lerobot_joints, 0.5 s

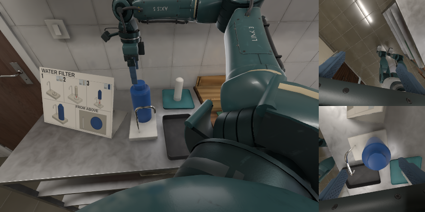R joints 132 55 -128 92 -68 88 162, 471 -344 305, -1 0 -100, 74 -67 0, 110. L joints -16 136 36 77 132 -109 15, 403 377 521, 0 0 -100, 0 -100 0, 110. Torso joints 476. Base. Head -48 43. Camera 85 -61 559, 49 -54 -68, -74 -67 0
{"right_j1.pos": 131.5, "right_j2.pos": 55.0, "right_j3.pos": -127.6, "right_j4.pos": 92.4, "right_j5.pos": -67.6, "right_j6.pos": 87.8, "right_j7.pos": 161.6, "right_grip.pos": 100, "left_j1.pos": -15.8, "left_j2.pos": 136.0, "left_j3.pos": 35.7, "left_j4.pos": 76.7, "left_j5.pos": 132.1, "left_j6.pos": -108.8, "left_j7.pos": 15.3, "left_grip.pos": 100, "t1.pos": 476.3, "forward.pos": 0.0, "left.pos": 0.0, "turn_left.pos": 0.0, "pan.pos": -47.9, "tilt.pos": 43.0}

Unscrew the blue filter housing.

{"right_j1.pos": 140.4, "right_j2.pos": 49.2, "right_j3.pos": -146.8, "right_j4.pos": 89.8, "right_j5.pos": -58.9, "right_j6.pos": 77.9, "right_j7.pos": 172.0, "right_grip.pos": 100, "left_j1.pos": -15.8, "left_j2.pos": 136.1, "left_j3.pos": 35.7, "left_j4.pos": 76.7, "left_j5.pos": 132.2, "left_j6.pos": -108.8, "left_j7.pos": 15.4, "left_grip.pos": 100, "t1.pos": 476.4, "forward.pos": 0.0, "left.pos": 0.0, "turn_left.pos": 0.0, "pan.pos": -47.8, "tilt.pos": 43.0}
